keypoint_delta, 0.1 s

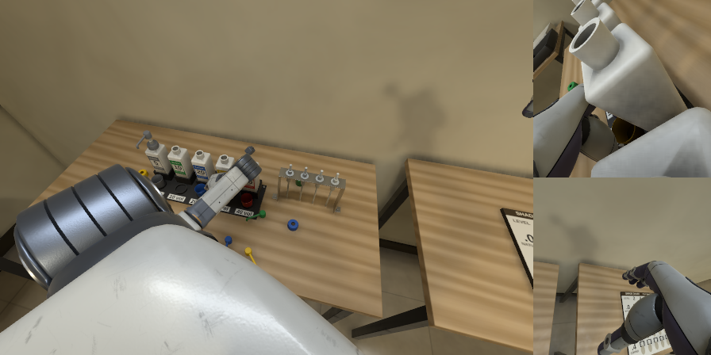R 417 201 321, 0 100 0, 69 0 72, 96, tips 15 -12 123, 21 106 124, 4 106 125, -13 107 122, -28 104 102. L -164 729 489, -3 100 0, 97 3 -24, 52, tips 15 -13 124, 24 -80 126, 7 -80 125, -10 -41 60, -22 -40 53. Base. Head 44 52. Camera 774, 0 79 61, 100 0 0

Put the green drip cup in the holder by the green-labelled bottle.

R500500500t500500500 L500492500504501499496501501t500500500i500499500m500499500r500500504l501501503
